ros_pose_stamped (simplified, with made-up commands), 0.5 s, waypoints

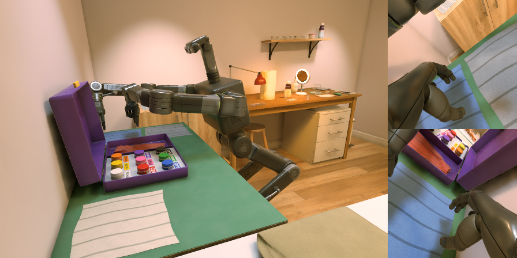R 678 -191 82, 0 1 -100, 1 100 1, 62, tips 15 8 124, 24 85 125, 6 85 125, -10 40 66, -22 39 60. L 493 -183 83, 0 -1 -100, 1 100 -1, 62, tips 15 -8 124, 24 -85 126, 6 -85 125, -10 -40 66, -21 -39 60. Base. Camera 559 1133 440, -28 -91 -31, -95 31 -4
right_pose: {position: {x: 0.6782, y: -0.1914, z: 0.0825}, orientation: {x: 0.006, y: 1.000, z: 0.007, w: 0.001}}
right_gripper: {position: 0.0619}
right_thumb: {thumb_x: 0.0148, thumb_y: 0.0082, thumb_z: 0.1242}
right_index: {index_x: 0.0242, index_y: 0.0850, index_z: 0.1254}
right_middle: {middle_x: 0.0062, middle_y: 0.0853, middle_z: 0.1252}
right_ring: {ring_x: -0.0099, ring_y: 0.0403, ring_z: 0.0660}
right_little: {little_x: -0.0215, little_y: 0.0394, little_z: 0.0596}
left_pose: {position: {x: 0.4929, y: -0.1830, z: 0.0830}, orientation: {x: -0.006, y: -1.000, z: 0.006, w: 0.000}}
left_gripper: {position: 0.0619}
left_thumb: {thumb_x: 0.0152, thumb_y: -0.0082, thumb_z: 0.1243}
left_index: {index_x: 0.0236, index_y: -0.0848, index_z: 0.1257}
left_middle: {middle_x: 0.0064, middle_y: -0.0855, middle_z: 0.1252}
left_ring: {ring_x: -0.0098, ring_y: -0.0401, ring_z: 0.0658}
left_little: {little_x: -0.0214, little_y: -0.0392, little_z: 0.0596}
base: {forward: 0.0000, left: 0.0000, turn_left: 0.000}

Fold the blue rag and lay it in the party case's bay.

right_pose: {position: {x: 0.6769, y: -0.1893, z: 0.0845}, orientation: {x: 0.006, y: 1.000, z: 0.007, w: 0.001}}
right_gripper: {position: 0.0620}
right_thumb: {thumb_x: 0.0154, thumb_y: 0.0080, thumb_z: 0.1242}
right_index: {index_x: 0.0242, index_y: 0.0852, index_z: 0.1254}
right_middle: {middle_x: 0.0061, middle_y: 0.0855, middle_z: 0.1252}
right_ring: {ring_x: -0.0099, ring_y: 0.0404, ring_z: 0.0661}
right_little: {little_x: -0.0214, little_y: 0.0395, little_z: 0.0597}
left_pose: {position: {x: 0.4909, y: -0.1813, z: 0.0845}, orientation: {x: -0.006, y: -1.000, z: 0.006, w: 0.000}}
left_gripper: {position: 0.0618}
left_thumb: {thumb_x: 0.0146, thumb_y: -0.0083, thumb_z: 0.1250}
left_index: {index_x: 0.0236, index_y: -0.0849, index_z: 0.1257}
left_middle: {middle_x: 0.0064, middle_y: -0.0859, middle_z: 0.1257}
left_little: {little_x: -0.0212, little_y: -0.0393, little_z: 0.0597}
base: {forward: 0.0098, left: -0.0140, turn_left: -0.003}
